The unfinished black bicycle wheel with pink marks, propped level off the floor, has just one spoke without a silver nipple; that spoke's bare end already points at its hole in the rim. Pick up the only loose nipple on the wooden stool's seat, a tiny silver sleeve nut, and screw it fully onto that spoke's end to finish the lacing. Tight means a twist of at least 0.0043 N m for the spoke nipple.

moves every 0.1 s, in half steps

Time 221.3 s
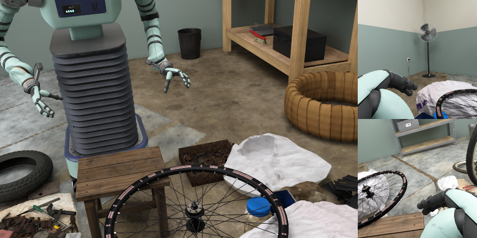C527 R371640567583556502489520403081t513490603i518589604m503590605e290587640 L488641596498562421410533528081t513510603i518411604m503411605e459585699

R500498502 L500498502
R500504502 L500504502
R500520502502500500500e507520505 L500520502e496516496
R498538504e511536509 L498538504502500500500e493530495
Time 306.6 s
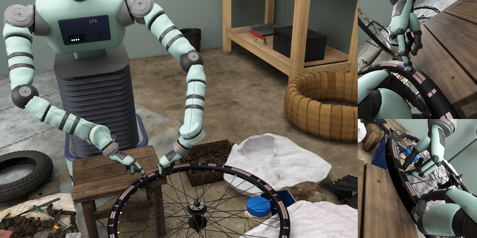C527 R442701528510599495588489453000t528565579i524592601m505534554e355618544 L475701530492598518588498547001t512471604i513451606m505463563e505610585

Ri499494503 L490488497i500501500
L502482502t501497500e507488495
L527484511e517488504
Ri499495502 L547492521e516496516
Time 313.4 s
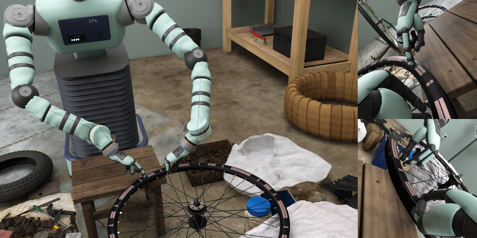C527 R442701528509599495588489453000t528565579i524593601m505534554e356618545 L481700533488598516584502554000t513469604i513453606m505463563e509609590

Ri499494502 L496506504
L490504501
Ri499493503 L482500498
L479498494t501501501
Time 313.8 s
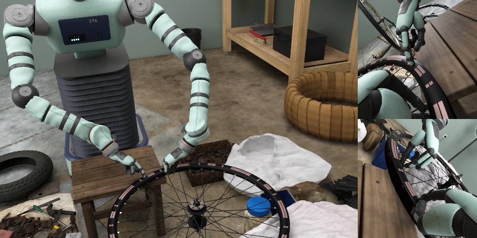C527 R442701528510599495588489453000t528565579i524592602m505534554e356618545 L479701532487598516583502555000t512469604i514455605m505463563e508610590

L479498494i500499500
Ri499495502 L477498495i499496501
L475496495i499493502
Ri500496502 L475496495i498489503
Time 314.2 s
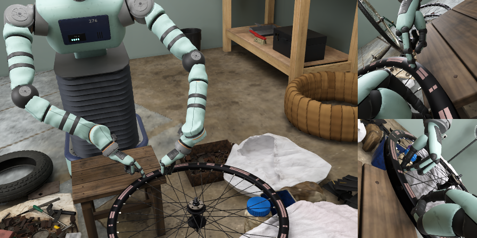C527 R442701528510599495588489453000t528565579i523591602m505534554e355618545 L476701531488598516583502555000t512471605i515461603m505463563e507610589

L477494493i498487503
L483486494i497484504
Ri501496501 L500482502t500498499i499494501
L530486515i500502500
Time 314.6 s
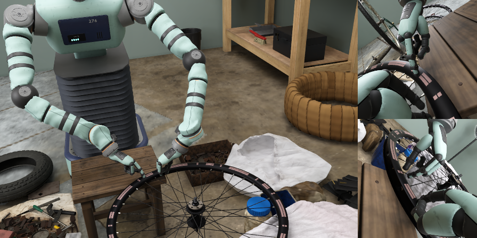C527 R441701528510599495588489453000t528565579i524592602m505534554e355618545 L474699531487598516584502555001t513469605i513448606m505463563e508609588

Ri501497501 L551494522
Ri501496501 L538504516i500504499
L513514507
L492510499i500501500
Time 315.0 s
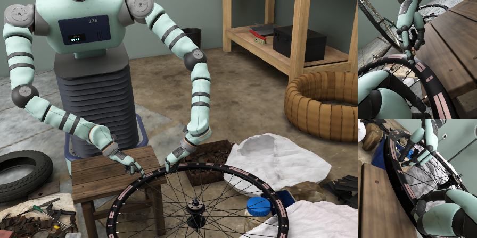C527 R442701528510599495588489453000t528565579i524592602m505534554e355618545 L480701533487598516584502555000t512469604i513452605m505463563e509610591

L482502498
L481496496
L481496494
L481496492
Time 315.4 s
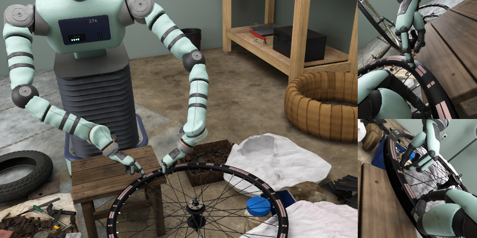C527 R442701528510599495588489453000t528565579i524592602m505534554e355618545 L477701532487598516584502555000t512468604i514456605m505463563e508611590

L479496492
L479498492i499494501
L479498494i498491502
L490488497i499498500
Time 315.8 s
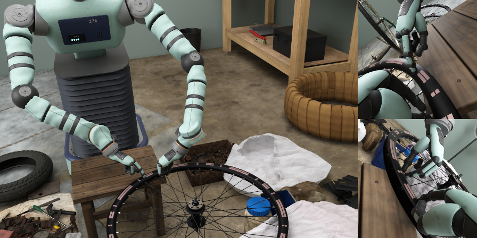C527 R441701528510599495588489453000t528565579i524592602m505534554e355618545 L473701530487598516584502555000t512470604i513451605m505463563e506611588

L502480502
Ri500496502 L530484513i500501500
L551492522
L538496518e511496509
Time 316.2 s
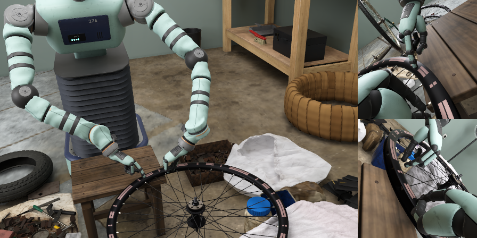C527 R442701528510599495588489453000t528565579i524592602m505534554e355618545 L480699533487598516584502555000t512469604i513452605m505463563e510609591

hold
hold
hold
L491496495495504513500t501504500i500497500
